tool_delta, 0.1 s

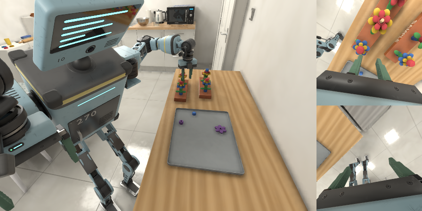R -239 284 171, 0 100 0, -64 0 -77, 110. L 170 478 982, 0 100 0, 98 0 19, 40. Base. Camera 1429, -3 58 81, 100 5 0

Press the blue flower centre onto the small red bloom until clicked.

R500500500 L451498519500500497500 B500500500
